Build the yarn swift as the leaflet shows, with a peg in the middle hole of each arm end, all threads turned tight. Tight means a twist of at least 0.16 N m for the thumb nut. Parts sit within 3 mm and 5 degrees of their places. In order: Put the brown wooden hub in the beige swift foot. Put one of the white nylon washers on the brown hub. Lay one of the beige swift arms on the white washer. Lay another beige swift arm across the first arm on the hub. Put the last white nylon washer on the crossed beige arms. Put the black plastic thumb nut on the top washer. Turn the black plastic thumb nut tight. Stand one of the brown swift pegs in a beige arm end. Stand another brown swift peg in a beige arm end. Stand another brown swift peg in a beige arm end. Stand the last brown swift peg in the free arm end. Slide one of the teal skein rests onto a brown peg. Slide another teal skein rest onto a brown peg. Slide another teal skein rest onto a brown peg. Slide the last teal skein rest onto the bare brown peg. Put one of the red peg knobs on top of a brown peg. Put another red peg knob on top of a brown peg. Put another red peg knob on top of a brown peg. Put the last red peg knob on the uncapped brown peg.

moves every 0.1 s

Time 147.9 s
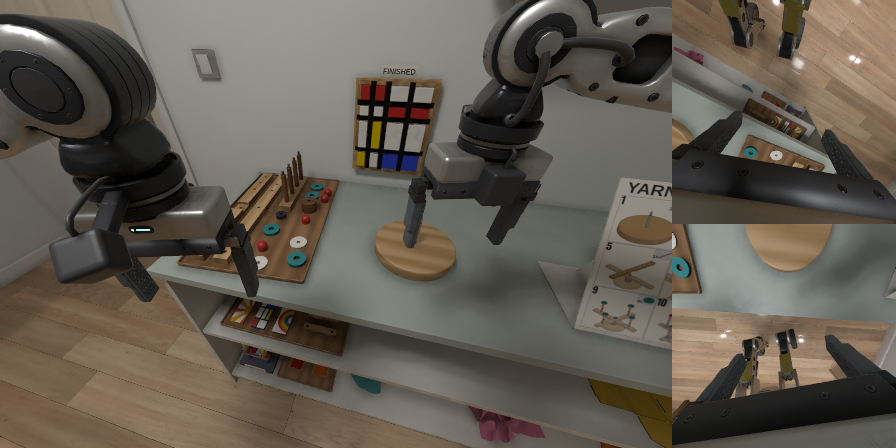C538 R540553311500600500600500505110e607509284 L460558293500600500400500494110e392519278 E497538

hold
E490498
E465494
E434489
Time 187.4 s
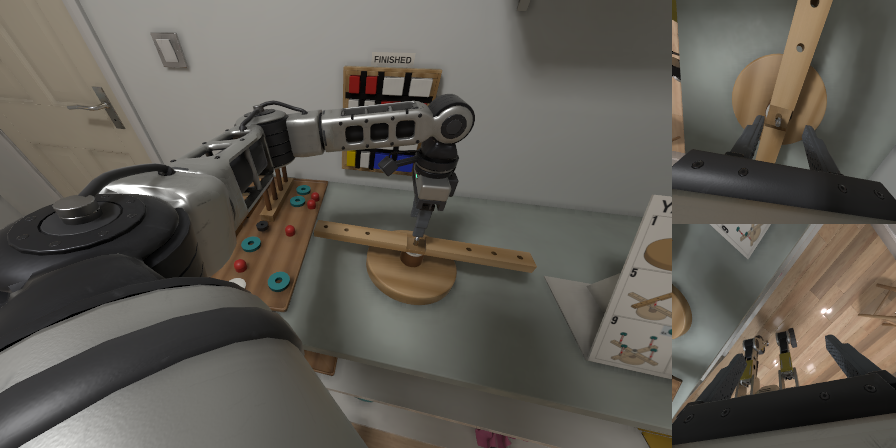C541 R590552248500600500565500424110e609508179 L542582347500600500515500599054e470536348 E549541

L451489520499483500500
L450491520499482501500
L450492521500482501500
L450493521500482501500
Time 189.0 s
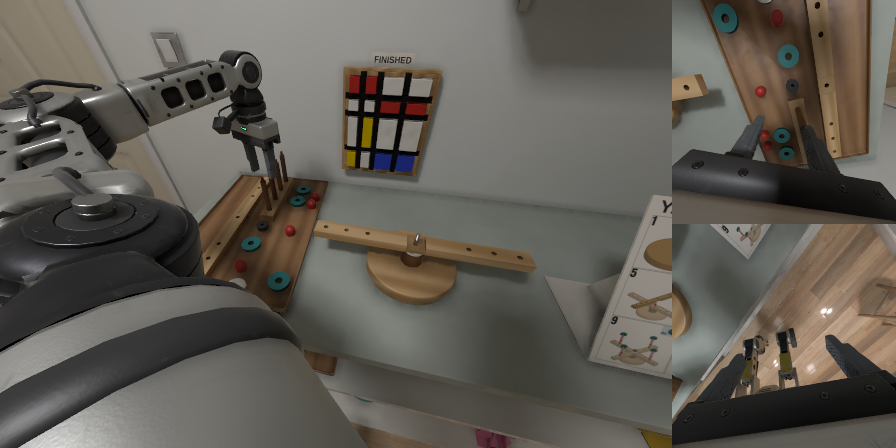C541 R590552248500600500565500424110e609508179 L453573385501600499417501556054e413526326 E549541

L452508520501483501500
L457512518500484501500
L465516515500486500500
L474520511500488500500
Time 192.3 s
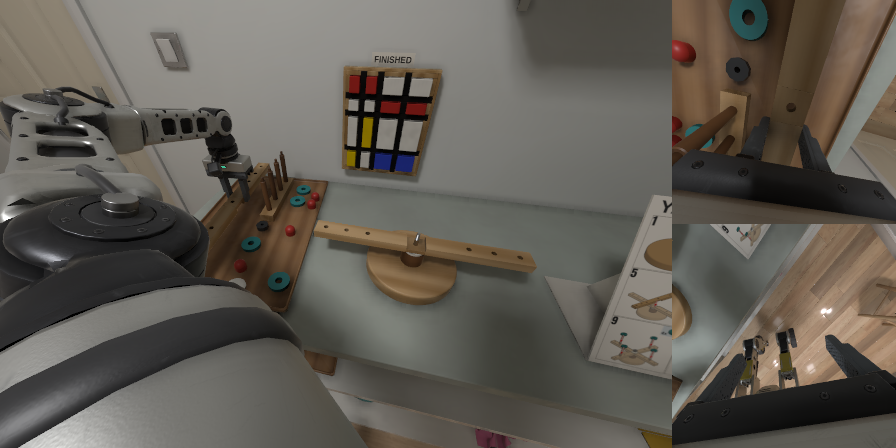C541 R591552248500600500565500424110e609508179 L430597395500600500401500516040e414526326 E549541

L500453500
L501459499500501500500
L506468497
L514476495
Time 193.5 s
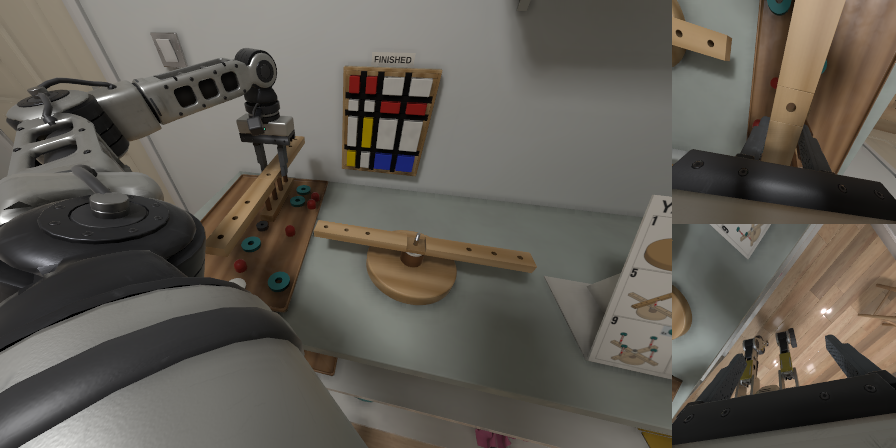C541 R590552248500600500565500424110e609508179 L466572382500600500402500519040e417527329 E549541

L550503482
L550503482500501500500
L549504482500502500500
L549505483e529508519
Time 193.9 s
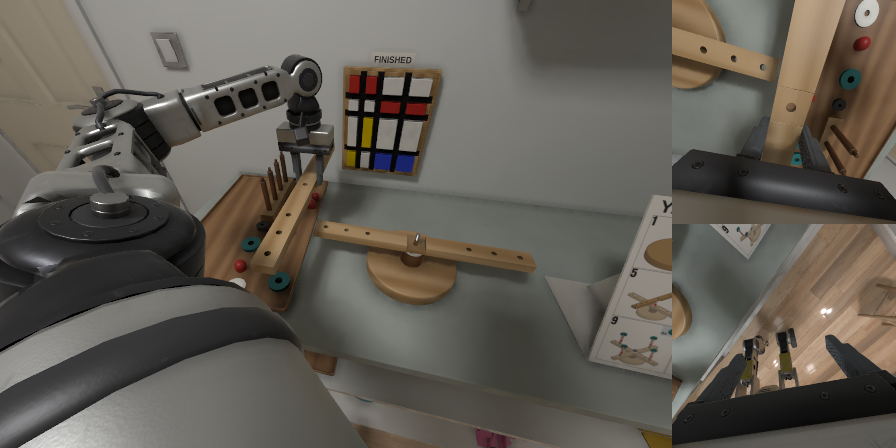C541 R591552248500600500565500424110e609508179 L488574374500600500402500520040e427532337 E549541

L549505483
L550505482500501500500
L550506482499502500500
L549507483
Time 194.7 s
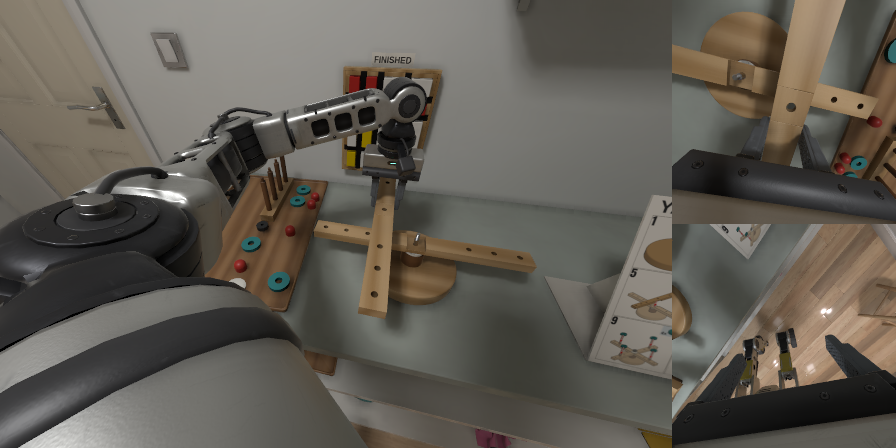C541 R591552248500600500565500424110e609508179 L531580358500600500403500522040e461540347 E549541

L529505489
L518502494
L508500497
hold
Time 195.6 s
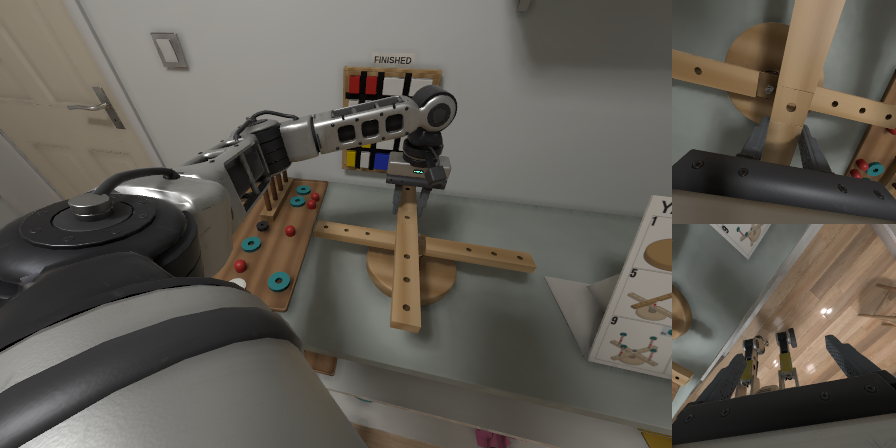C541 R590552248500600500565500424110e609508179 L541582355500600500403500523040e470541347 E549541

L512501496499501501500
L514501495
L512502496500501500500
L509503497
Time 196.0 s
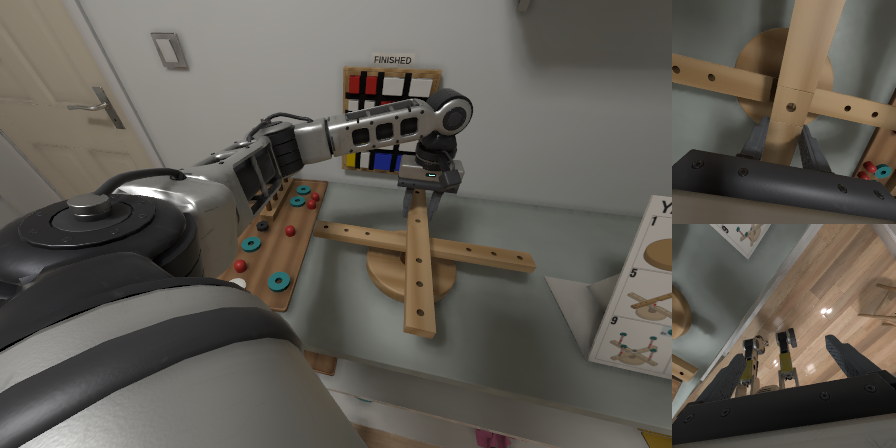C541 R591552248500600500565500424110e609508179 L546583353500600500403500524040e476541347 E549541

L506503498
L503504499
L501507499
L500510499
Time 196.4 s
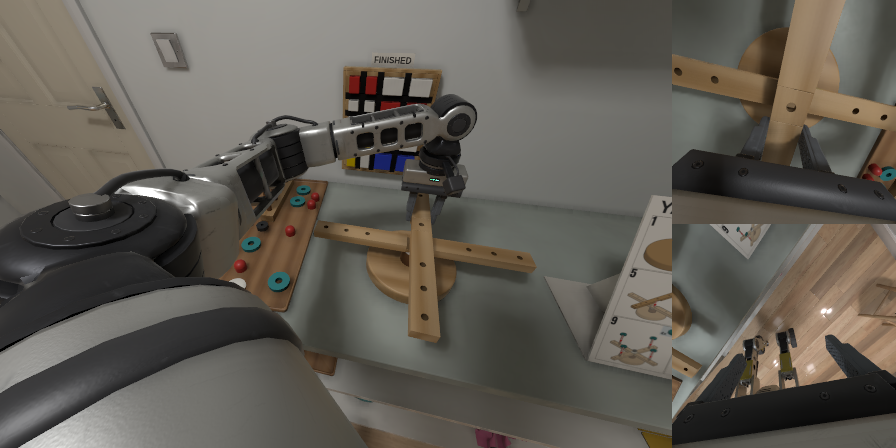C541 R590552248500600500565500424110e609508179 L548585352500600500403500524040e477542346 E549541

L500511500
L500511500
L500510500
L500509500
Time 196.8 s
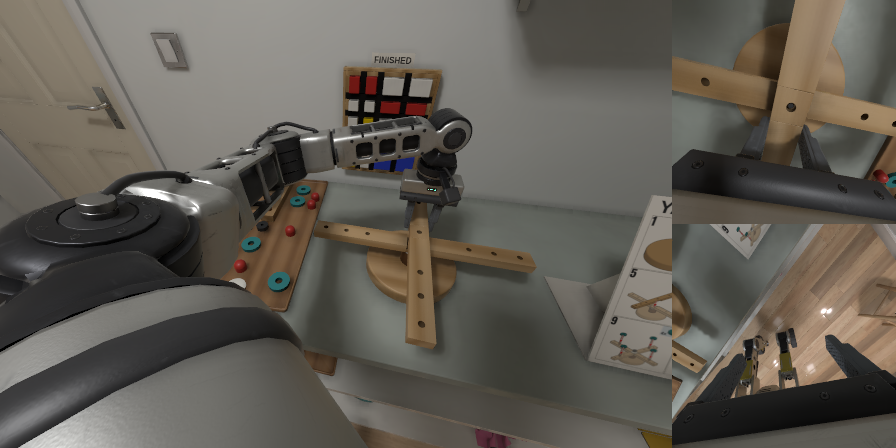C541 R591552248500600500565500424110e609508179 L548591352500600500403500524040e477545346 E549541

L500508500
L500507499
L500505500
L500504500
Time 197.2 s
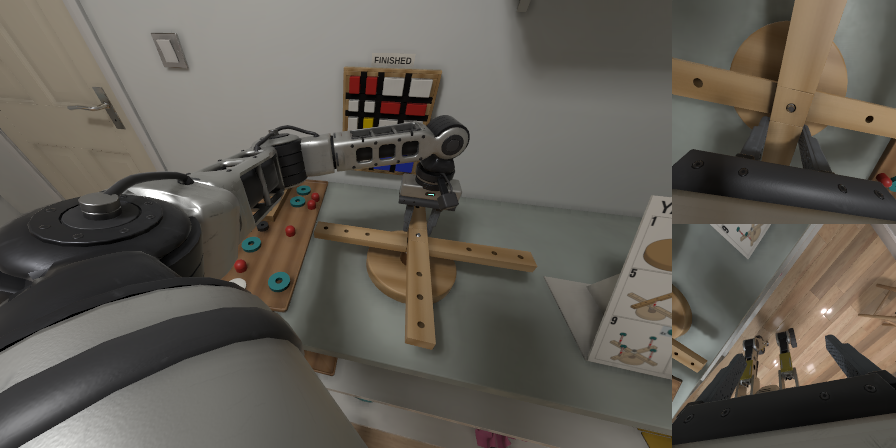C541 R591552248500600500565500424110e609508179 L548593352499600499403500524040e477546346 E549541

hold
hold
L500500500502500499500
L500498500503499499500
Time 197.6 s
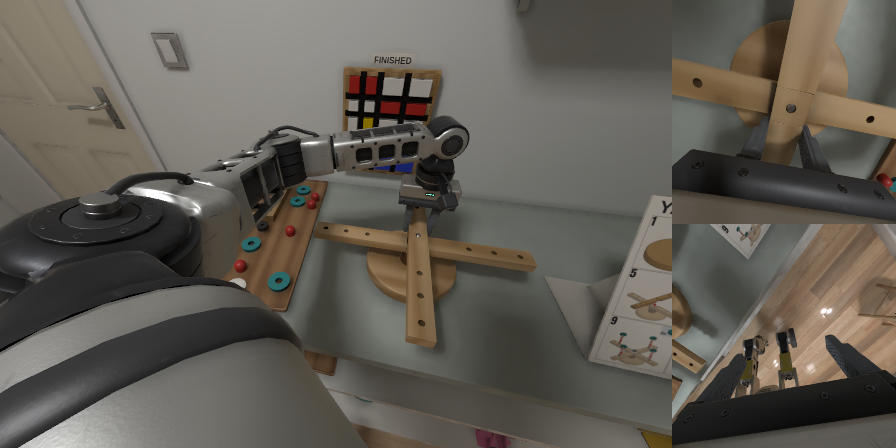C541 R591552248500600500565500424110e609508179 L548593352500600500403500524040e477546346 E549541

L500497500503499499500
L500497499503500499500
hold
hold
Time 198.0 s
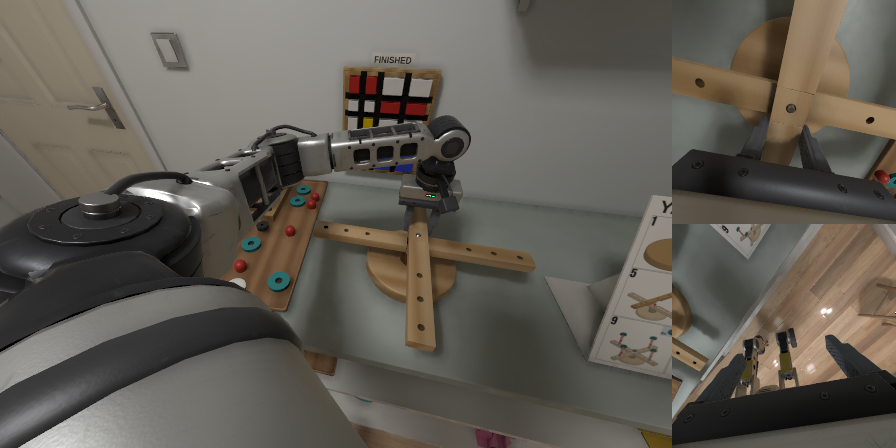C541 R590552248500600500565500424110e609508179 L548592352501600505403500524040e476545346 E549541

hold
hold
L500500500
L500501500
L500502500
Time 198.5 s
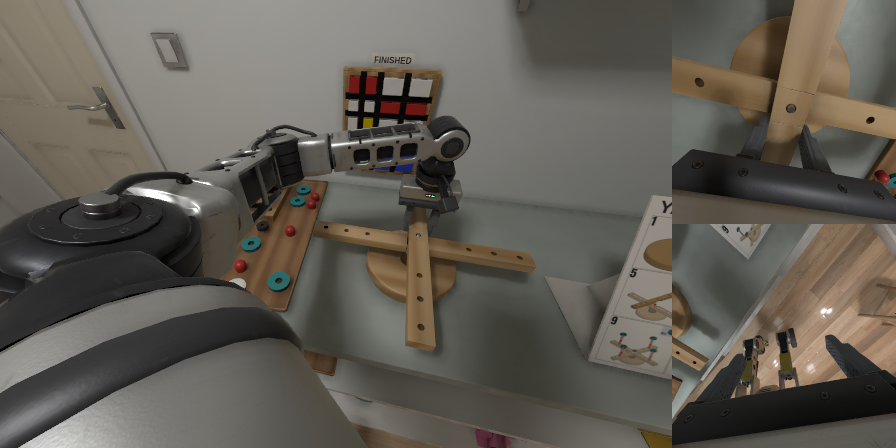C541 R591552248500600500565500424110e609508179 L548593352501600505403500524040e476545346 E549541

L500503500
L500503500
L500502500
hold
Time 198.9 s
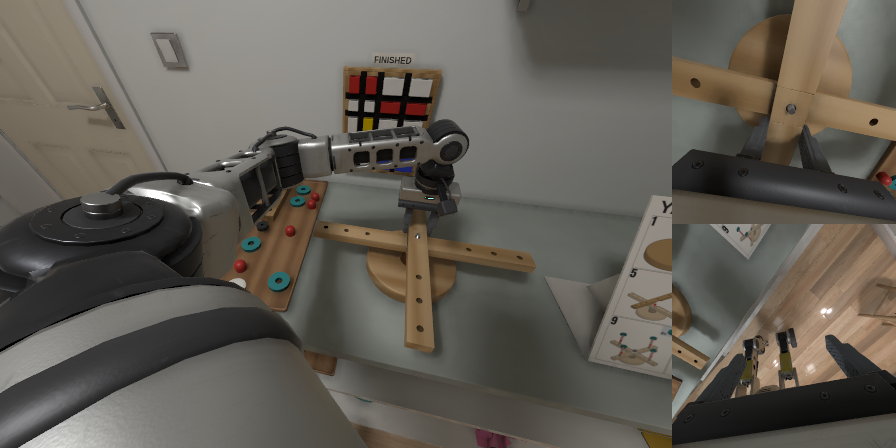C541 R591552248500600500565500424110e609508179 L548594352501600505403500524040e476546346 E549541

hold
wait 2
L499499499500499500500
L499500499
L500502500
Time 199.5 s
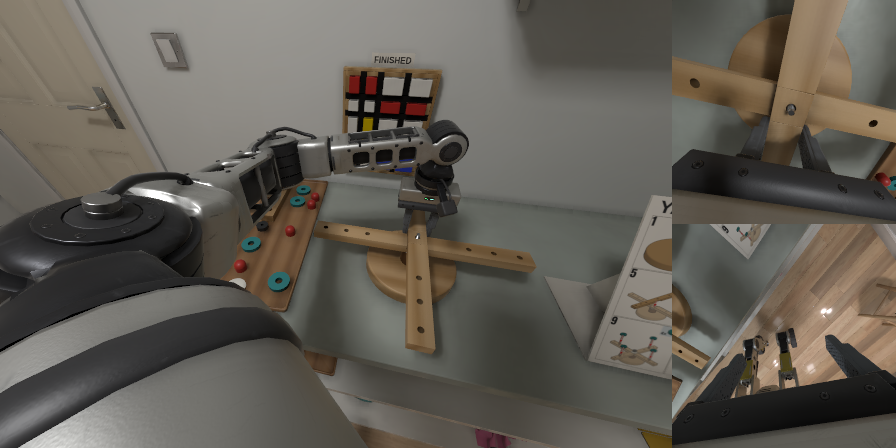C541 R590552248500600500565500424110e609508179 L548594352501600505403500523040e475546346 E549541

L500504500
L500505500
L500505500
L500504500
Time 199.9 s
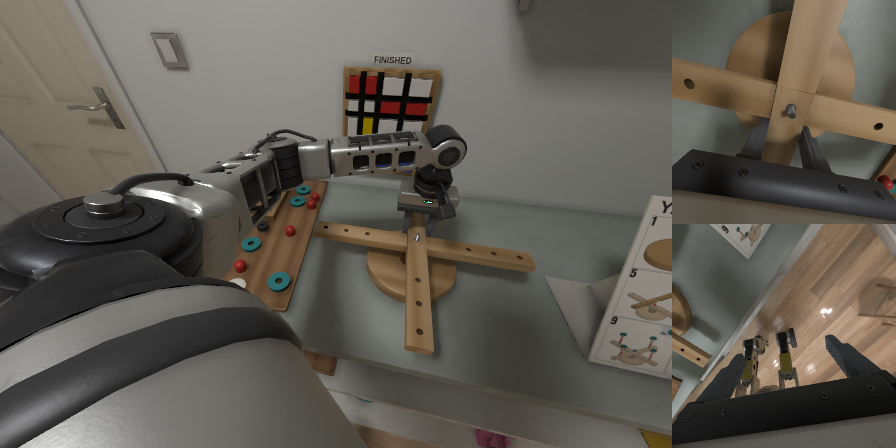C541 R591552248500600500565500424110e609508179 L548596352501600505403500523040e475547345 E549541

hold
hold
hold
L500500500500500500514
hold
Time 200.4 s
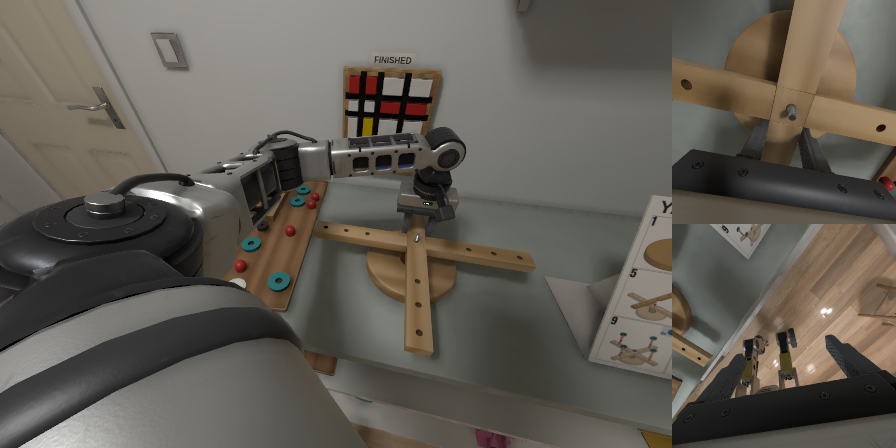C541 R591552248500600500565500424110e609508179 L548597352501600505403500523051e475547345 E549541

hold
hold
L500497500
L500491499
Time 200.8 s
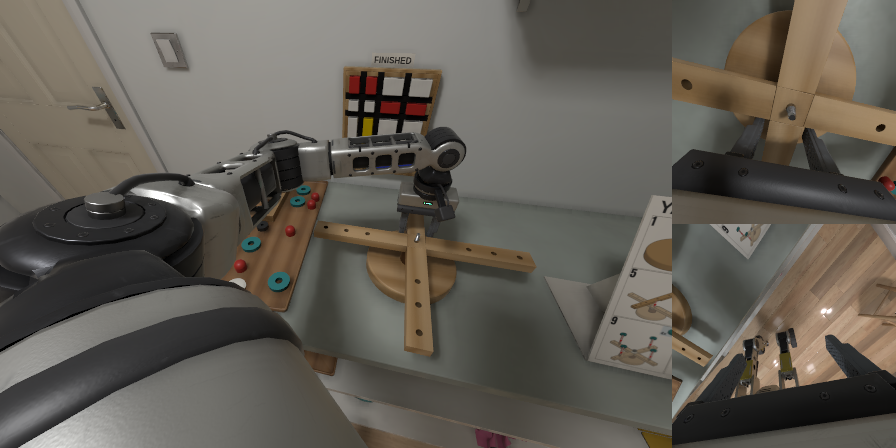C541 R591552248500600500565500424110e609508179 L548597352501600505403500523054e476547345 E549541

L499483499
L497477499e498487503
L491474498
L483476496
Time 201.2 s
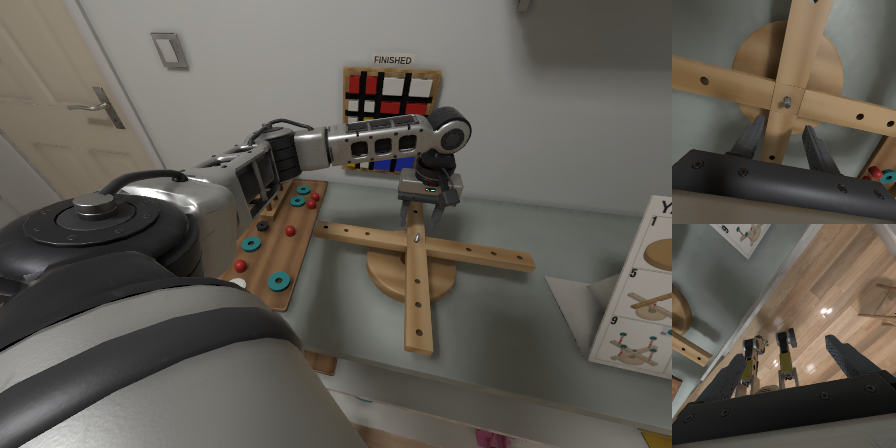C541 R591552248500600500565500424110e609508179 L546587352501600505403500523054e474543347 E549541

L473481494498501501500
L464486492497501501500
L456492489497500501500
L451498487497500501500
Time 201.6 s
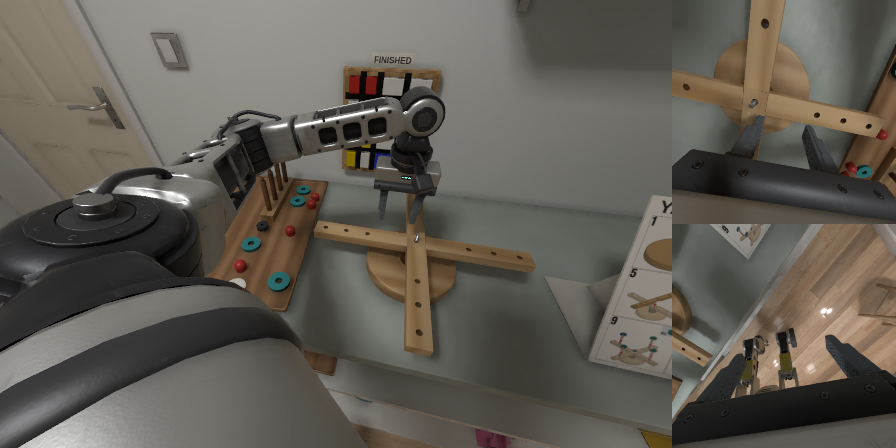C541 R590552248500600500565500424110e609508179 L531581348501600502403500523054e460540347 E549541

L448503487496501501500
L447506487496501501500
L448509487496501501508
L448511487496500501500
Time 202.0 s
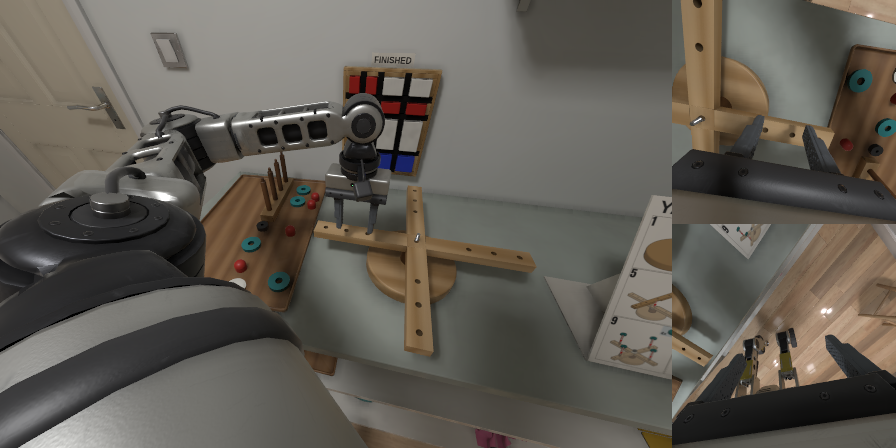C541 R591552248500600500565500424110e609508179 L508583343499600497403500525062e437537342 E549541

L449512488496500501500
L449512488496501501500
L449513487496501501500
L449514487497501502500e463477464
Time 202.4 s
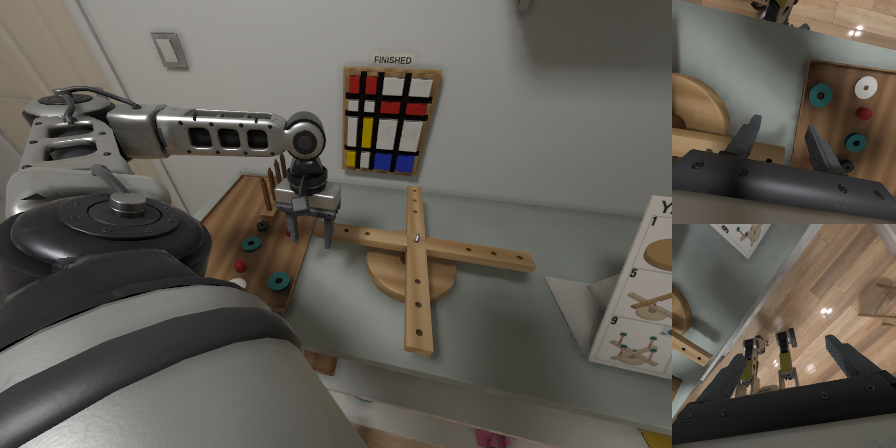C541 R591552248500600500565500424110e609508179 L485589337498600491403501526062e416526328 E549541

L449515488497501502500e468477462
L450515488497500501500e473475460
L450516487496500501500e478476461
L451518488496501501500
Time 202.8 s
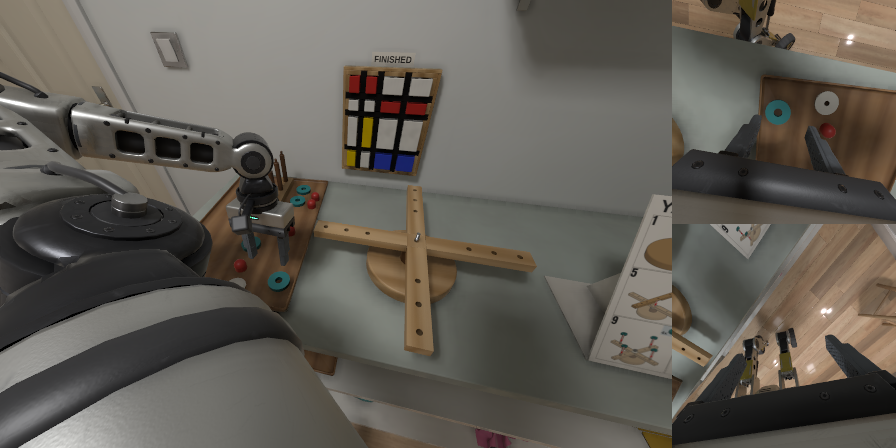C541 R591552248500600500565500424110e609508179 L463595332497599486404500526062e403515311 E549541

L453520489497501501500
L458522490
L468521493499500501500
L482517497
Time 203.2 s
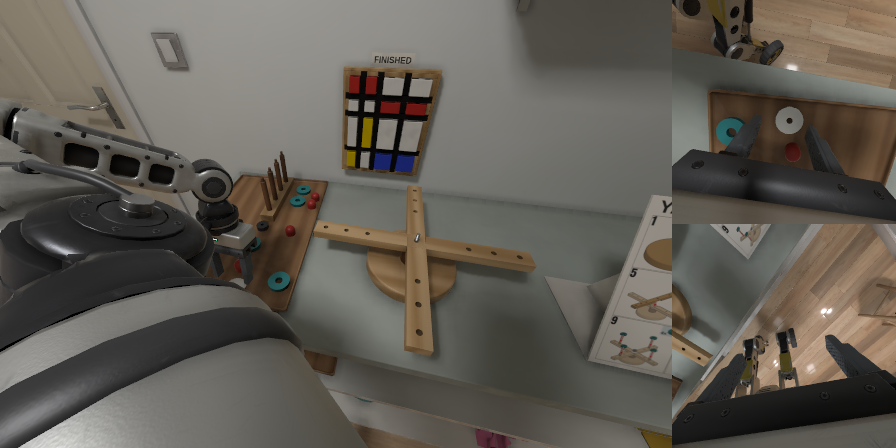C541 R590552248500600500565500424110e609508179 L445605327496598483404500527062e400509301 E549541

L493511499
L498505499
hold
hold
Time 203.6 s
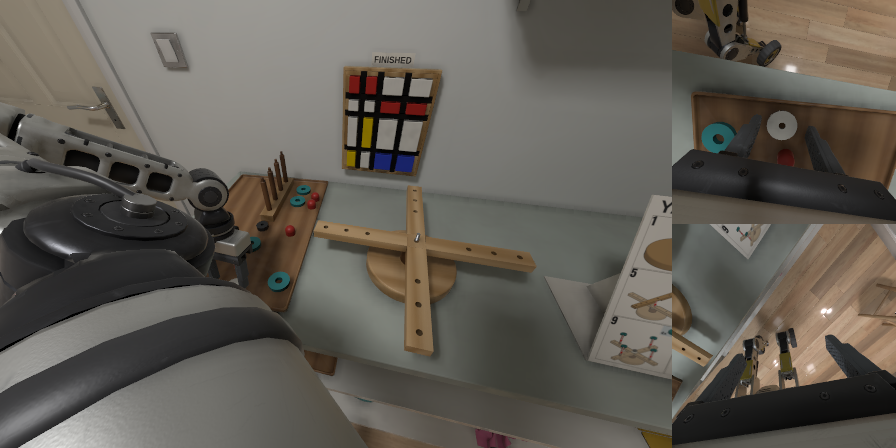C541 R591552248500600500565500424110e609508179 L443608327495598483404500527062e400509302 E549541

hold
L500505500
L500510499
L500513499e500507505
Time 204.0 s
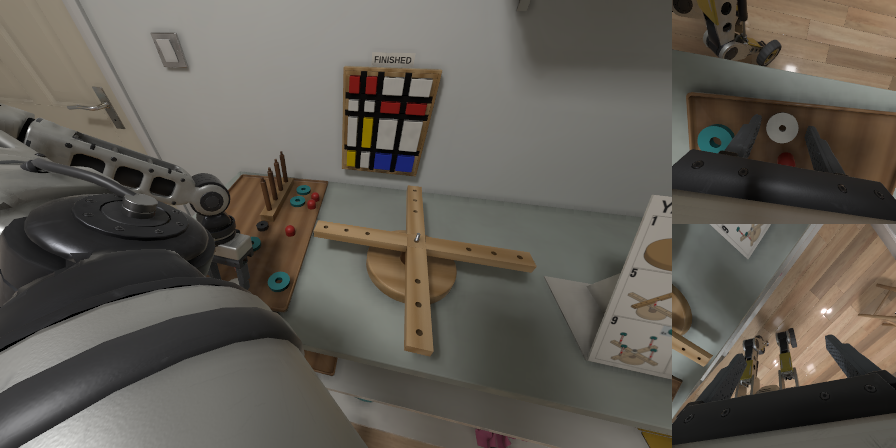C541 R591552248500600500565500424110e609508179 L443611327495598483404500527062e401510303 E549541

L500513500
L500509501
L500505500
hold
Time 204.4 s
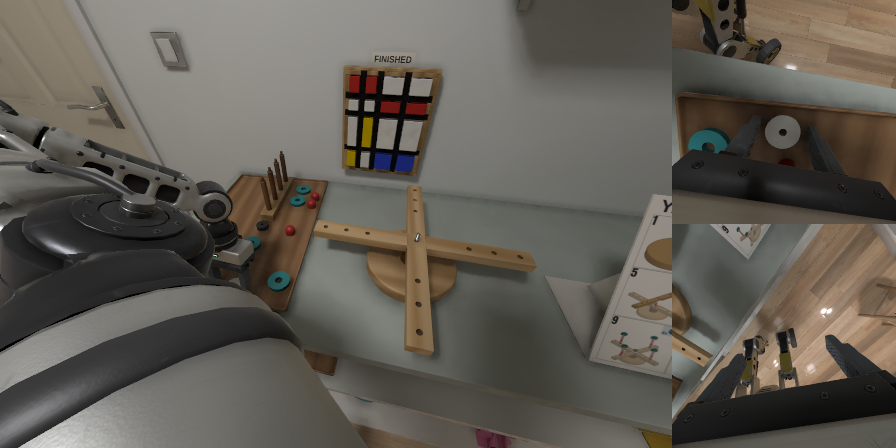C541 R591552248500600500565500424110e609508179 L443614327495598483404500527062e401512305 E549541

L500500500
L500500500500500500496
hold
L500500500500500500496
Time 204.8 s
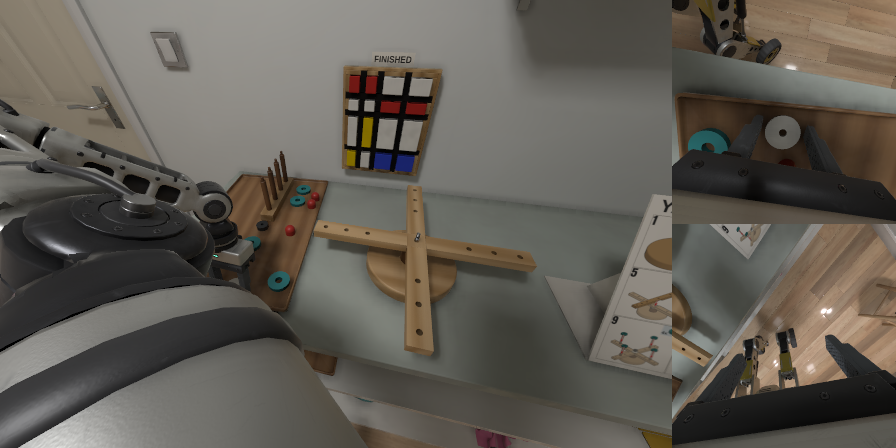C541 R591552248500600500565500424110e609508179 L443614327495598483404500527054e401512306 E549541

hold
L500500500500500500496
hold
L500500500500500500496
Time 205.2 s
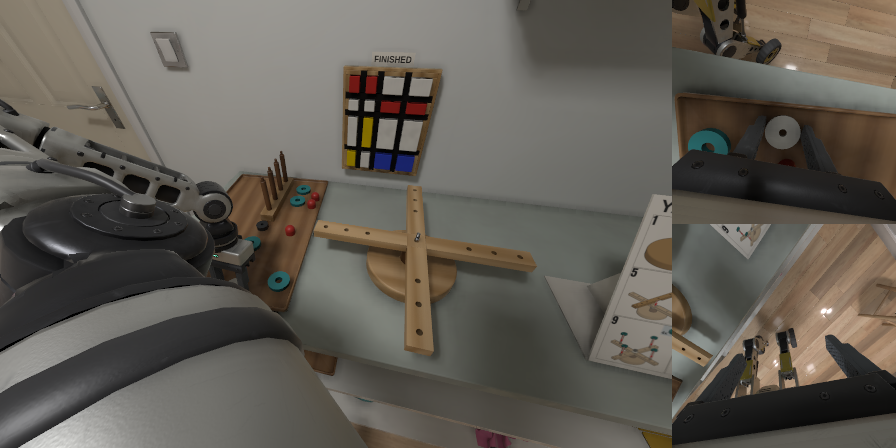C541 R591552248500600500565500424110e609508179 L443614327495598483404500527046e401512306 E549541

hold
L500500500500500500496
hold
L500499500500500500496
L500493500
L502486501
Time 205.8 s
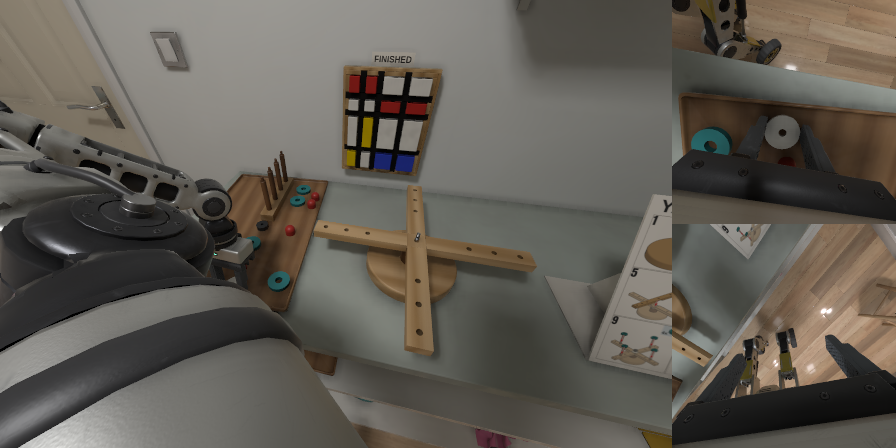C541 R591552248500600500565500424110e609508179 L443612327495598483404500527046e401511305 E549541

L511479503
L522474505500499500500
L534473507500498500500
L544475510500498500500
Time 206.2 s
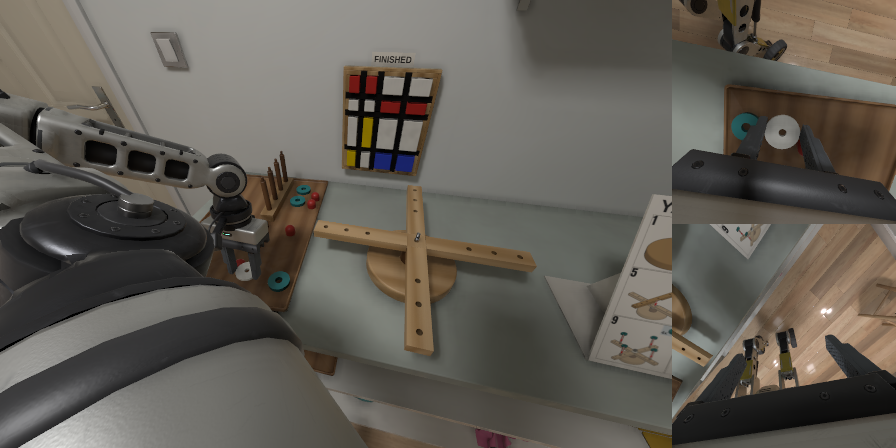C541 R591552248500600500565500424110e609508179 L454601329495598483403500525046e401511306 E549541

L549478511500497500500
L550481511500497500500
L550483511500497499500
L551484512500497499500
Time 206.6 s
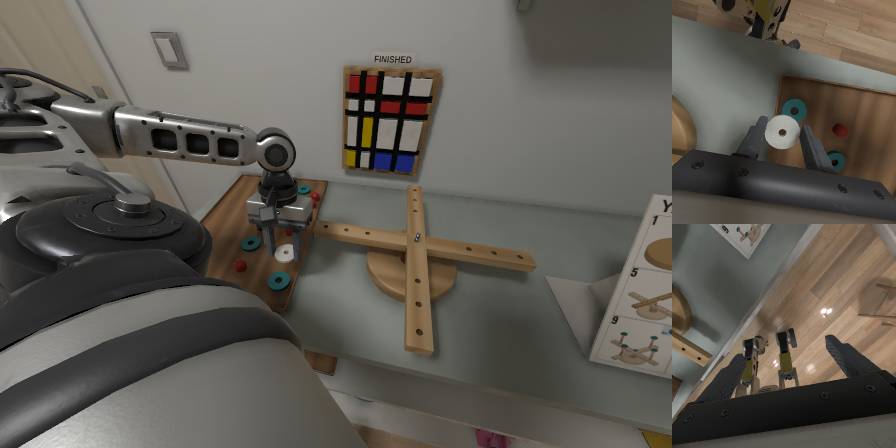C541 R590552248500600500565500424110e609508179 L477592334496598483402500521046e410521321 E549541

L552485512500497500500
L552486512500497500500
L552487512500497500500
L552488511500497499500e549519528
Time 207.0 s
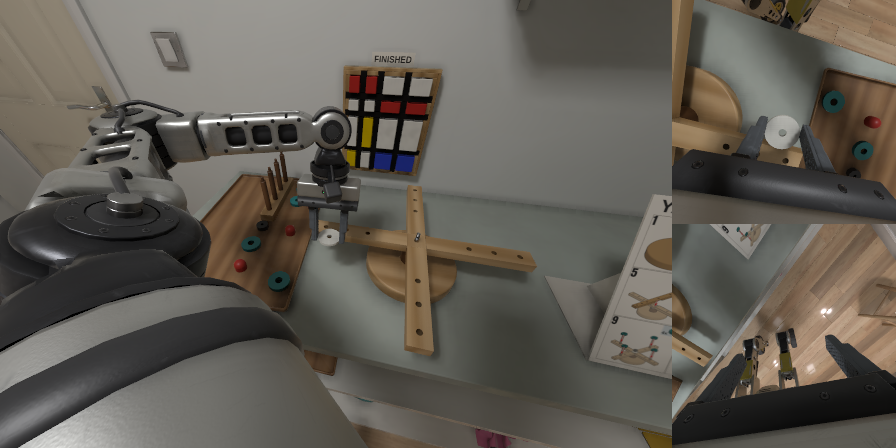C541 R591552248500600500565500424110e609508179 L500586339497598482401500516046e427534337 E549541

L552489511500497499500e549513523
L552489512501497500500e551512519
L553490512501497500500e553510515
L553491512e554504511
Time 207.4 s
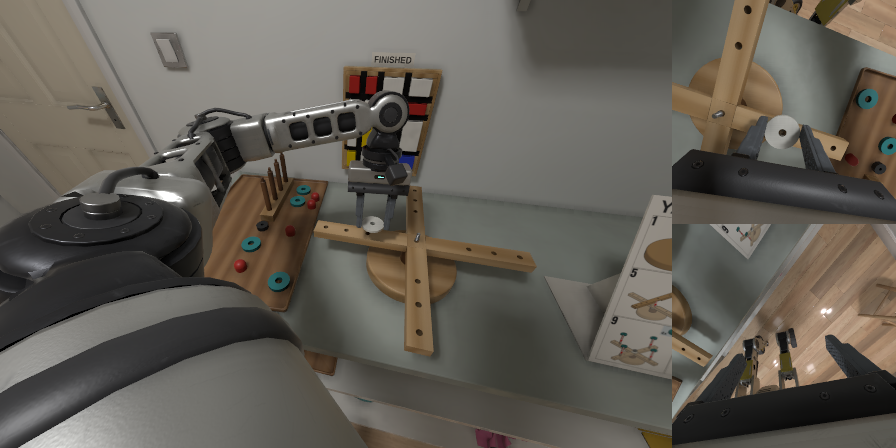C541 R591552248500600500565500424110e609508179 L523581344498598482401500512046e451539346 E549541

L550494511500498499500e550504506
L545497510e544503502
L531503507e531501500
L517507504501500500500
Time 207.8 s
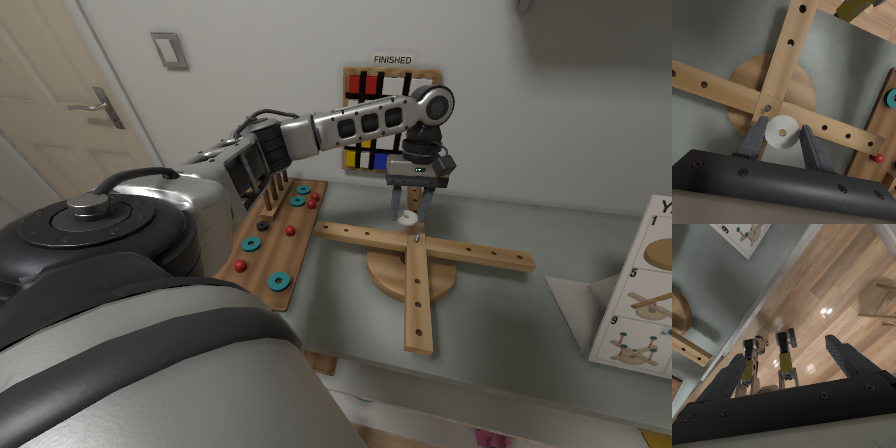C541 R590552248500600500565500424110e609508179 L540581348498598482401500510046e470540347 E549541

L507505502
hold
hold
L499501500
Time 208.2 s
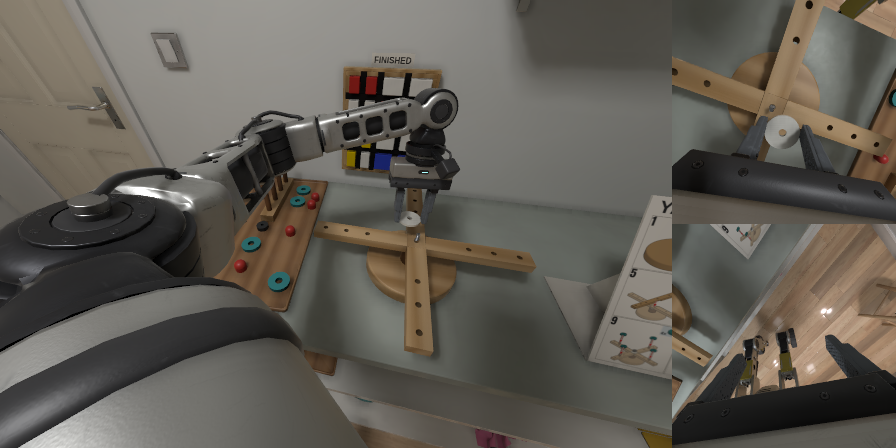C541 R590552248500600500565500424110e609508179 L541582348498599483400500510046e472541347 E549541

hold
hold
L503500497
L505501493
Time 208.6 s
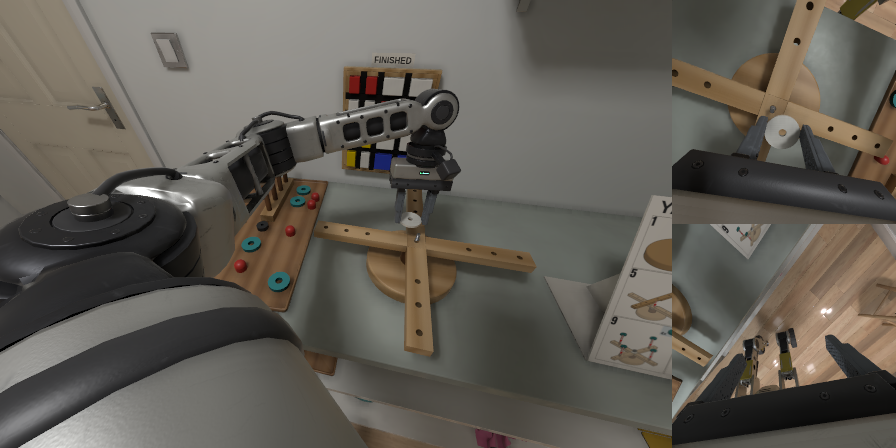C541 R591552248500600500565500424110e609508179 L542582347498598483401500510046e472541347 E549541

L507502490
L508503489
L508504490
L506504492
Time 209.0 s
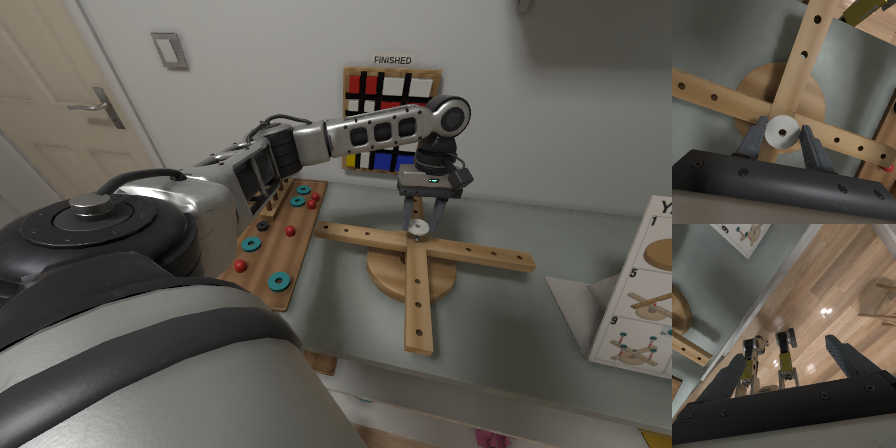C541 R591552248500600500565500424110e609508179 L545584343498598483400500510046e475542347 E549541

L504504495
L502505498
L501507500
L500509500
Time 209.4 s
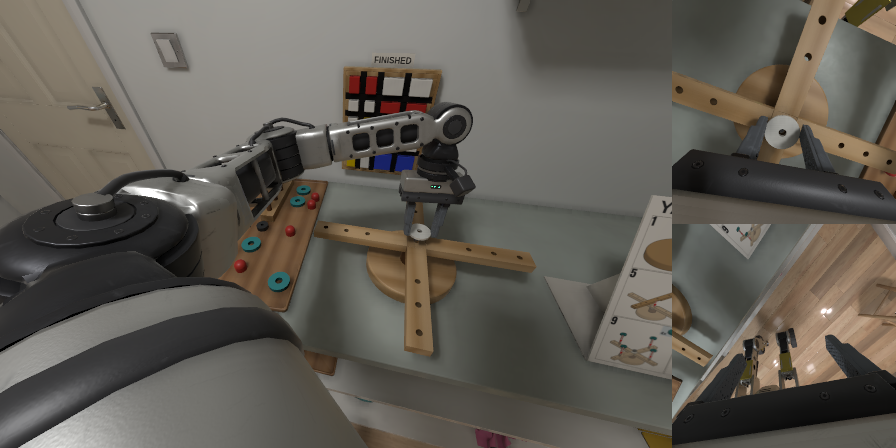C541 R591552248500600500565500424110e609508179 L546586342498598483400500510046e476543346 E549541

L500510500
L500510500
L500509500
L500507500
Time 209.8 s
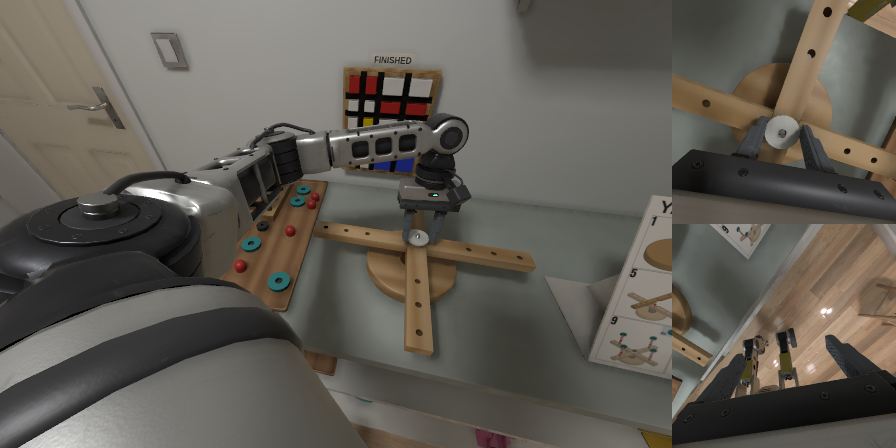C541 R591552248500600500565500424110e609508179 L546591342498598483401500510046e475545346 E549541

L500506500
L500506500
hold
L500501500
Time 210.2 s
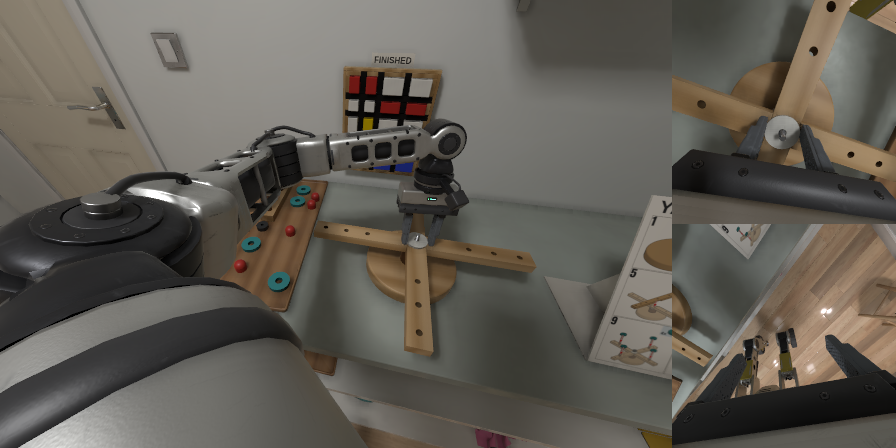C541 R591552248500600500565500424110e609508179 L546593342498599483401500510046e475546346 E549541

hold
hold
L500500500500500500516
hold
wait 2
